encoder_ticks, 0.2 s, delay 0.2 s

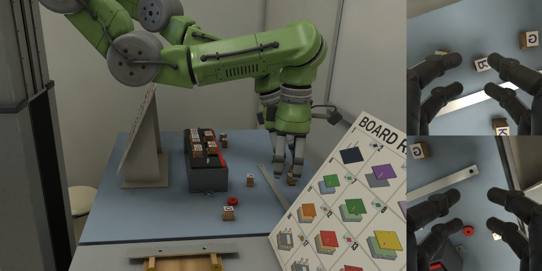R joints 8 4 26 72 135 127 -123, 510 -258 115, 0 0 -100, -34 -94 0, 27, tips 18 -21 146, 18 21 147, -18 21 147, -18 -21 146. L joints -33 13 45 18 13 -66 123, 575 -104 73, 33 -13 -93, -34 -94 1, 25, tips 19 21 146, 18 -20 147, -18 -20 146, -18 20 146. Torso joints 829. Base. Camera 259 -884 434, 11 93 -36, 99 -11 2
2139,2091,2347,2865,3582,3495,647,27,18,-21,146,18,21,147,-18,21,147,-18,-21,146,1671,2200,2561,2254,2195,1302,3450,25,19,21,146,18,-20,147,-18,-20,146,-18,20,146,829,0,0,2048

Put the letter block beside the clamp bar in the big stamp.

2139,2087,2349,2869,3581,3497,646,27,18,-22,146,18,22,147,-18,21,146,-18,-21,146,1627,2450,2299,2164,2041,1368,3772,25,19,20,146,18,-20,146,-18,-20,146,-18,20,146,830,0,0,2048
